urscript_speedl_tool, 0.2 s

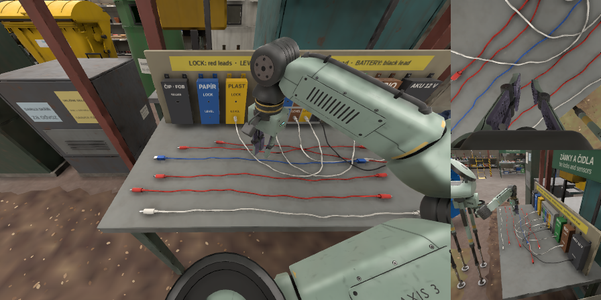R 116 310 346, 10 99 10, 69 0 -73, 21. Base. Head 0 42. Camera 407, 0 67 74, 100 0 0

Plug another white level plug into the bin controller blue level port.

speedl(in_tool([0.104, 0.219, 0.019, -0.06, -0.03, 0.38]), a=5)
rq_move(211)
set_base([0.000, 0.000, 0.00])
set_head([0.00, 0.00])
